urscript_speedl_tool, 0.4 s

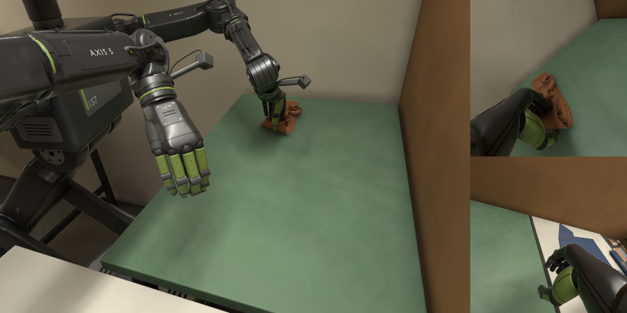R -96 320 428, 2 100 -4, 47 -4 -88, 36, tips 15 21 124, 21 72 125, 4 72 125, -13 73 121, -28 75 109. L 98 442 852, 2 100 3, -32 3 -95, 40, tips 15 -20 124, 21 -74 125, 4 -74 125, -12 -75 122, -28 -77 110. Base. Camera 1271, -4 55 84, 100 7 0

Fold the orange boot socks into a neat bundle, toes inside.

speedl(in_tool([-0.001, 0.000, 0.000, 0.00, 0.00, 0.00]), a=5) # right
rq_move(159) # right
set_thumb([0.000, 0.000, 0.000]) # right
set_index([0.000, 0.000, 0.000]) # right
set_middle([0.000, 0.000, 0.000]) # right
set_ring([0.000, 0.000, 0.000]) # right
set_little([0.000, 0.000, 0.000]) # right
speedl(in_tool([-0.002, -0.002, 0.027, 0.00, 0.00, 0.00]), a=5) # left
rq_move(149) # left
set_thumb([0.000, 0.000, 0.000]) # left
set_index([0.000, 0.000, 0.000]) # left
set_middle([0.000, 0.000, 0.000]) # left
set_ring([0.000, 0.000, 0.000]) # left
set_little([0.000, 0.000, 0.000]) # left
set_base([0.000, 0.000, 0.000])
